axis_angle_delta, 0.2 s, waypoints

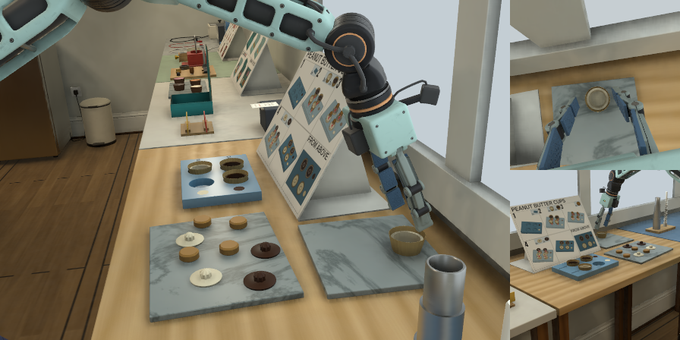R 696 -311 86, 35 -9 -93, -25 -97 0, 69. Camera 149 -833 436, 44 82 -36, 87 -49 -5

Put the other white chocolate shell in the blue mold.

position: 0.0 0.0 -1.8; rotation: -0.90 -0.36 -0.26 0.1
